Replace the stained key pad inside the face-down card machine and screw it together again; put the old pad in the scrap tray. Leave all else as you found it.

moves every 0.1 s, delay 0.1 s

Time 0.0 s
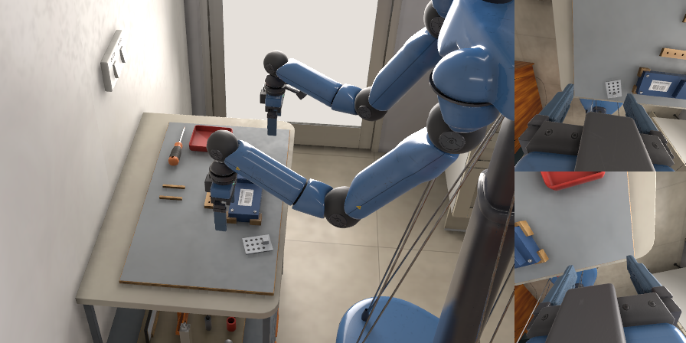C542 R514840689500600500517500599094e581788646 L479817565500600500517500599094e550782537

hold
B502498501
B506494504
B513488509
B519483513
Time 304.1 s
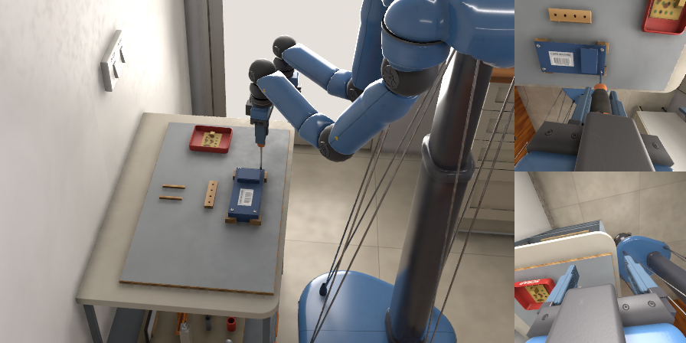C542 R521843715500600500600500490086e576783658 L503821648500600500543500590032e550771584

L499503499500557500500
L499503499500558500500
L499503499500558500500
L499503499500558500500
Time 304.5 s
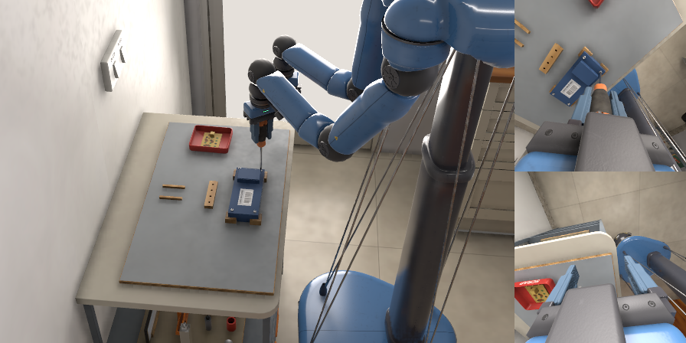C542 R521843715500600500600500490086e576783658 L503821647500600500599500515032e550771584

L499503500500558500500
L499503500500558500500
L499503500501558500500
L499503500501557500500
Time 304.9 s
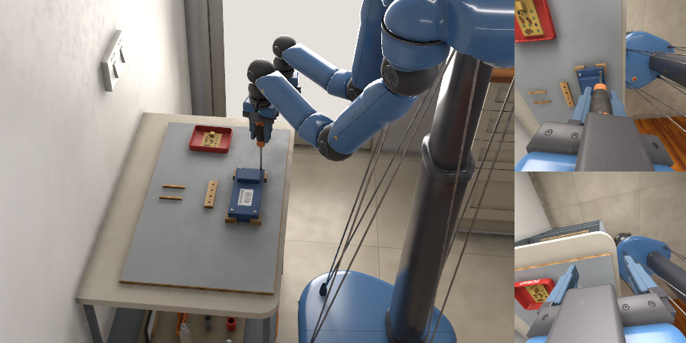C542 R521843715500600500600500490086e576783658 L502821648500600500575500433032e550771584

L500503501500557500500
L500503501500558501500
L500503501501558500500
L500503501501558500500
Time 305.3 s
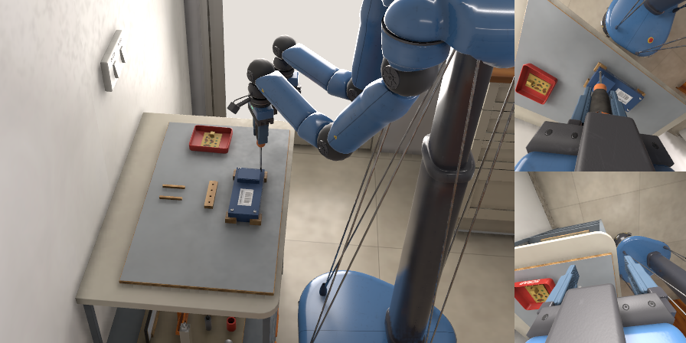C542 R521843715500600500600500490086e576783658 L502821648500600500509500400032e549771584

L501503501500558500500
L501502501500554500500
L500499500501534500500
L500495500501508500500
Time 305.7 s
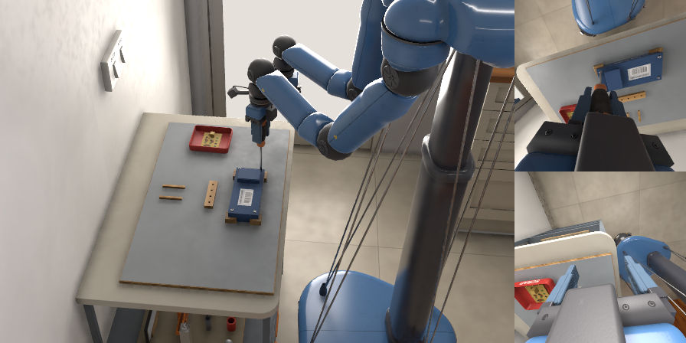C542 R521843715500600500600500490086e576783658 L503821648500600500433500426032e550771584

L500495500500478500500
L500497499500455500500
L500499499500446500500
L500500499500444500500
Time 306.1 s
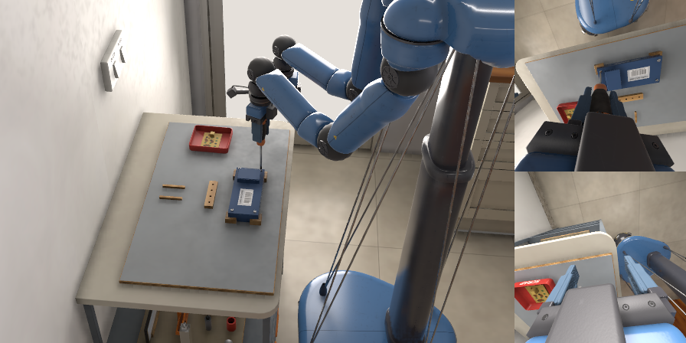C542 R521843715500600500600500490086e576783658 L502820648500600500482500402032e550771584

L500500499500443500500
L500499499500443500500
L500499499500444500500
L501500499500444500500
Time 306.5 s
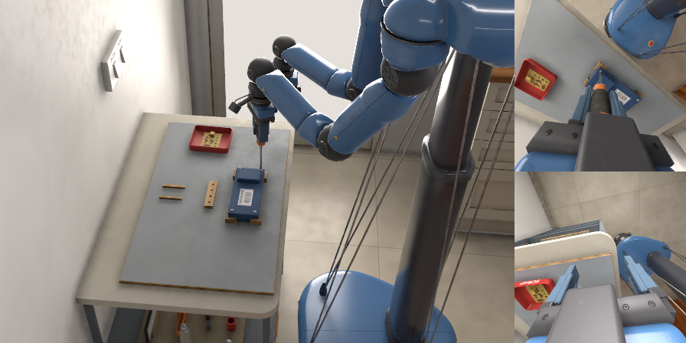C542 R521843715500600500600500490086e576783658 L502819648500600500563500423032e550771584

L501500499500443499500
L501499499500443499500
L501499499500444500500
L501500500500444500500
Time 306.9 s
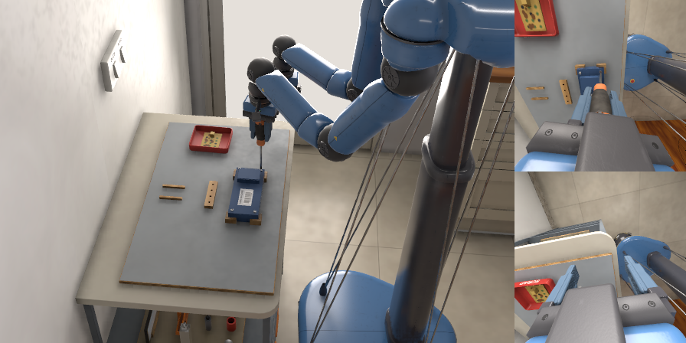C542 R521843715500600500600500490086e576783658 L503819647500600500599500488032e550771584

L501500500500443500500
L501500500500443500500
L502500500500443500500
L501499501500444500500
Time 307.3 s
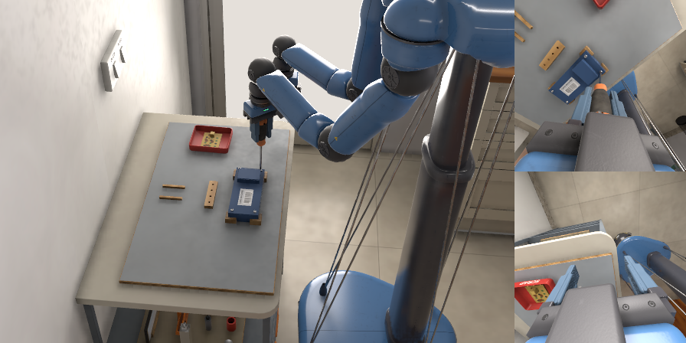C542 R521843715500600500600500490086e576783658 L503820647500600500565500576032e550771583

L501499501500444500500
L501500501500443500500
L500500500500443500500
L500499501500444500500
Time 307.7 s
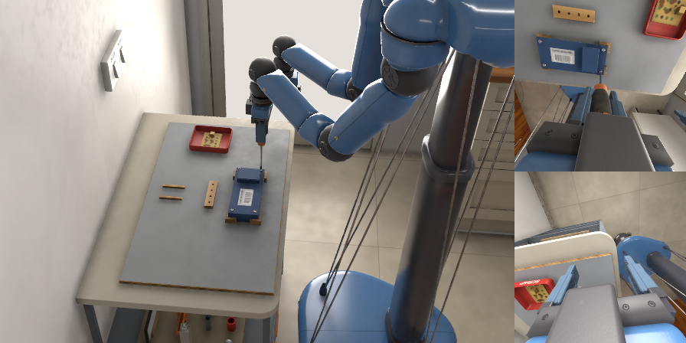C542 R521843715500600500600500490086e576783658 L503820648500600500484500599032e550771584

L500499501500444500500
L500500501500447500500
L500503500501467500500
L500506500
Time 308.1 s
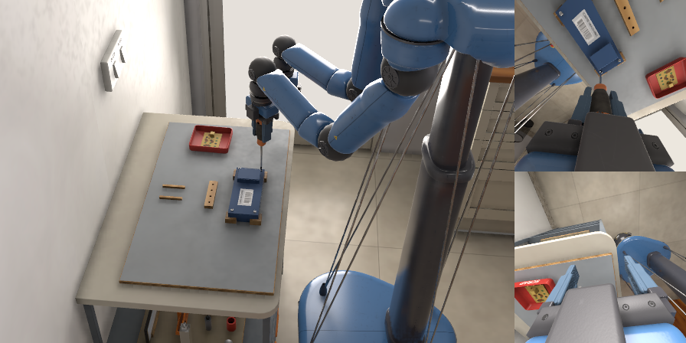C542 R521843715500600500600500490086e576783658 L503820648500600500425500567032e550771584

L500505500500499500500
hold
L500502500500500500500
hold
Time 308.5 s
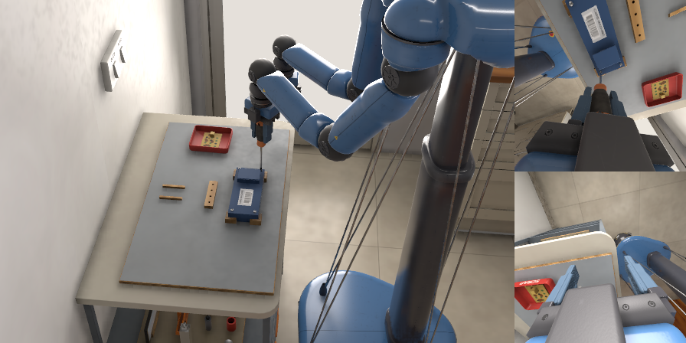C542 R521843715500600500600500490086e576783658 L503821648500600500423500563032e550771584

L500503499500504500500
L500503499500524500500
L501503499500546500500
L501503499500556500500
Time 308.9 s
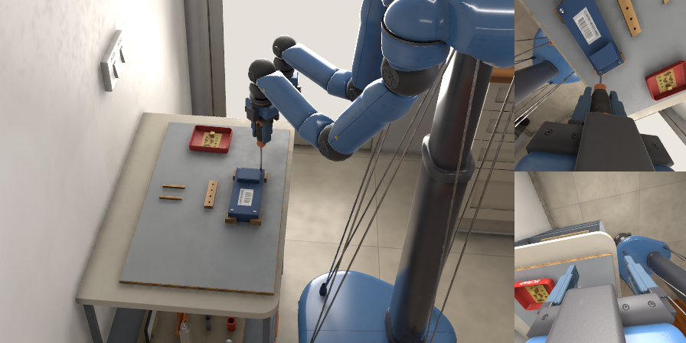C542 R521843715500600500600500490086e576783658 L503821648500600500459500591032e550771584

L500503499500558500500
L500503499500557500500
L500503498500557500500
L499503499500558500500
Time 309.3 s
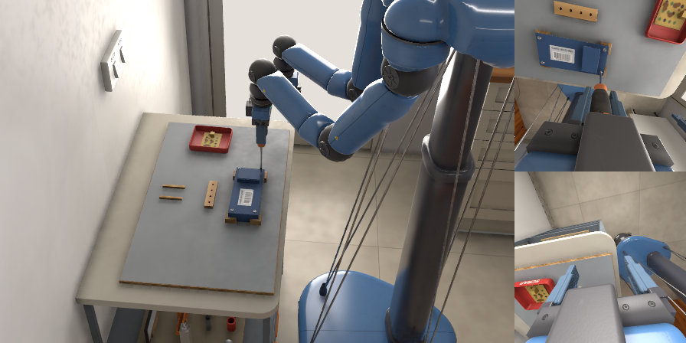C542 R521843715500600500600500490086e576783658 L503821648500600500533500594032e550771584

L499503499500558500500
L499503499500557500500
L499503499500557500500
L499503499500558500500
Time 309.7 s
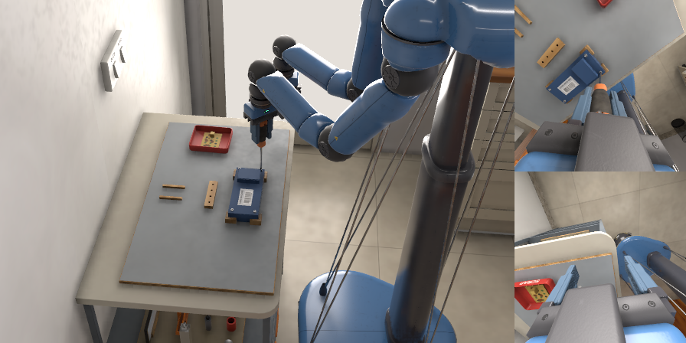C542 R521843715500600500600500490086e576783658 L503821647500600500593500536032e550771584

L499503499501558500500
L499503500501558500500
L499503500500558500500
L500503501500557500500
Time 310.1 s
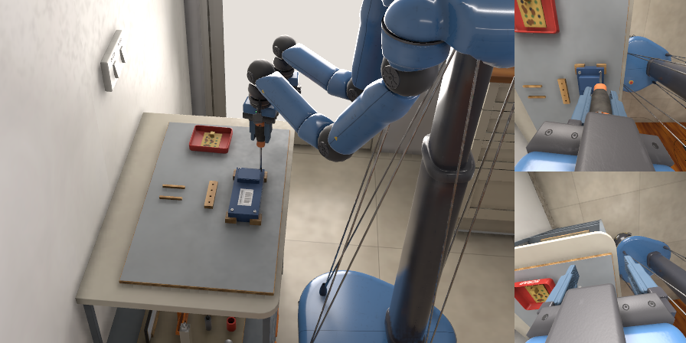C542 R521843715500600500600500490086e576783658 L502821647500600500582500442032e550771584

L500503501500558500500
L500503501501558500500
L500503500501557500500
L500503501501558500500
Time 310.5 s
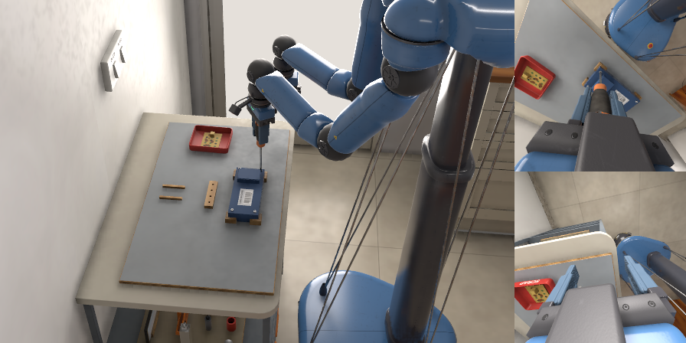C542 R521843715500600500600500490086e576783658 L502821648500600500509500400032e550771584

L500503501500558500500
L501503501500558500500
L501502501500554500500
L501499500500533500500
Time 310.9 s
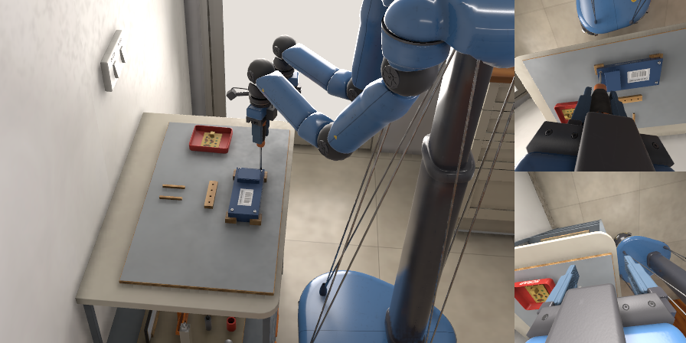C542 R521843715500600500600500490086e576783658 L503821648500600500439499421032e550771584

L500495499501508500500
L499495499501479500500
L500498499500455499500
L500499499500445499500
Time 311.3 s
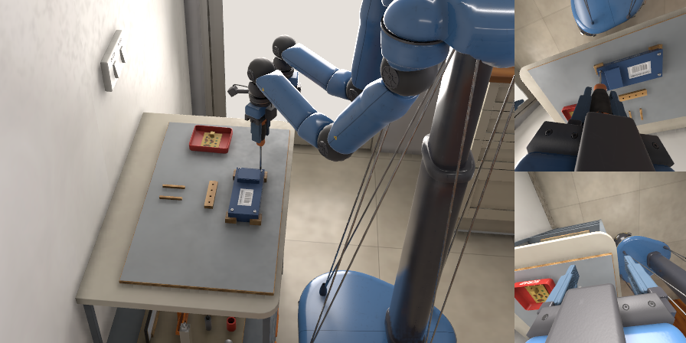C542 R521843715500600500600500490086e576783658 L502820648500600500461500408032e550771584

L500499499499444500500
L500499499499444500500
L500499500500444500500
L500500499500443500500
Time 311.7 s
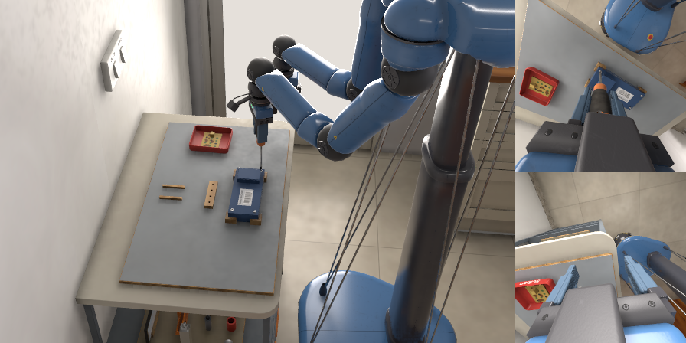C542 R521843716500600500600500490086e576783658 L502820648500600500555500416032e550771584

L501500499500443500500
L501500499500444500500
L501499499500444500500
L501499499500443500500
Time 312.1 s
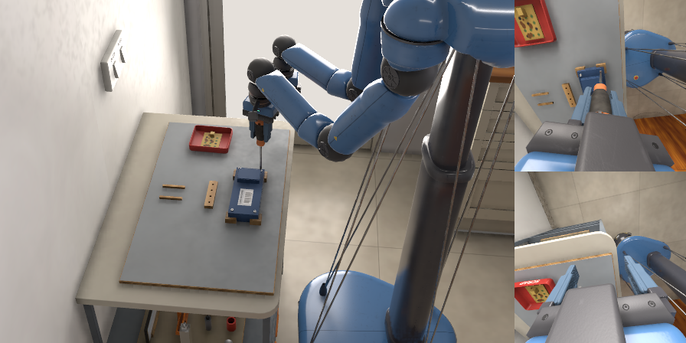C542 R521843715500600500600500490086e576783658 L503820647500600500599500488032e550771584

L501500500500443500500
L502500500500444500500
L502500500500444500500
L501500500500443500500
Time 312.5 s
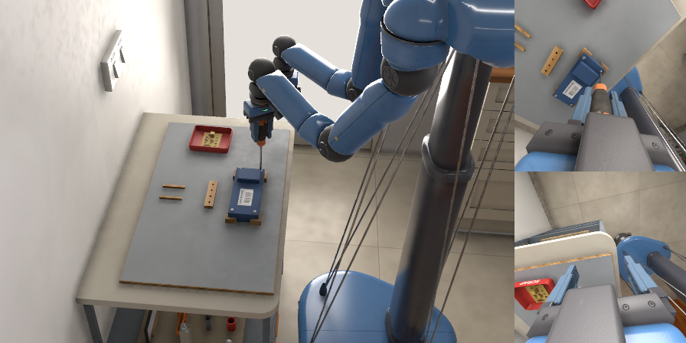C542 R521843715500600500600500490086e576783658 L503820647500600500580500559032e550771583

L501500501500443500500
L501499501500444500500
L500499501500444500500
L500499501500443500500
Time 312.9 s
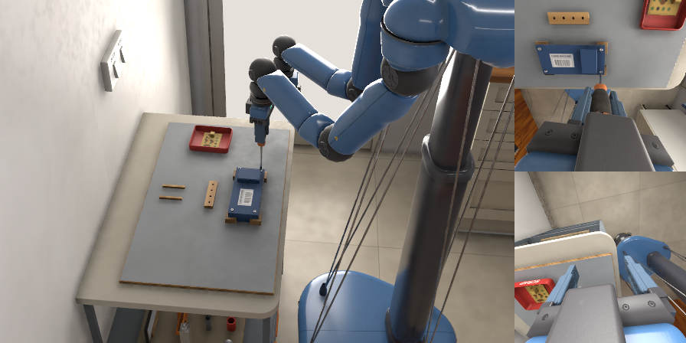C542 R521843715500600500600500490086e576783658 L503820648500600500507500600032e550771584

L500500501501443500500
L500500501501443500500
L500500500500447500500
L500503500500468500500
